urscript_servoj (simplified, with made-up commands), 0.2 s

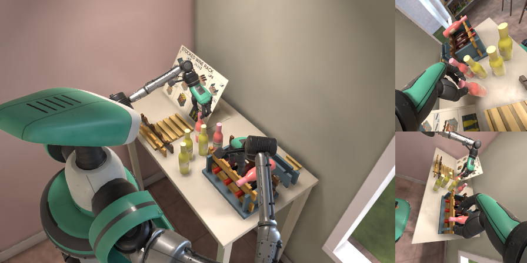R joints 105 68 -83 118 111 -68 -13, 401 -144 333, 1 0 -100, 42 91 0, 41, tips 15 18 124, 24 75 125, 7 75 125, -10 40 66, -21 39 60. L joints 56 37 -29 65 82 -95 -67, 555 271 170, 0 1 -100, -17 99 1, 14, tips 19 -36 124, 25 -66 125, 4 -63 123, -10 -40 66, -21 -39 60. Torso joints 345. Base. Camera -63 -580 1093, 41 58 -70, 82 -58 1
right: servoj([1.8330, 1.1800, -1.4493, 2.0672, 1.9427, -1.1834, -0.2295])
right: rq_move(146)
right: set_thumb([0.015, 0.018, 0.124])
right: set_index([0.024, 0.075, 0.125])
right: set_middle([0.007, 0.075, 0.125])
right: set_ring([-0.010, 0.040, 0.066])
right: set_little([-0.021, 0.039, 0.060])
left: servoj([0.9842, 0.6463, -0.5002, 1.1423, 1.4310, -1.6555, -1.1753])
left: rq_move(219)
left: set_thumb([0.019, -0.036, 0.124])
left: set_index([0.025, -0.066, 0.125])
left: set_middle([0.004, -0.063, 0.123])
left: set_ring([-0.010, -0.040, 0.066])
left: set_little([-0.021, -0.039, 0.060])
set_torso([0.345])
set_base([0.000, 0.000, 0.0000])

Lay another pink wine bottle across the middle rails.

right: set_thumb([0.015, 0.019, 0.124])
right: set_middle([0.006, 0.075, 0.125])
left: rq_move(255)
left: set_thumb([0.019, -0.064, 0.112])
left: set_index([0.021, -0.049, 0.120])
left: set_middle([0.004, -0.051, 0.117])
set_base([0.000, 0.000, 0.0005])
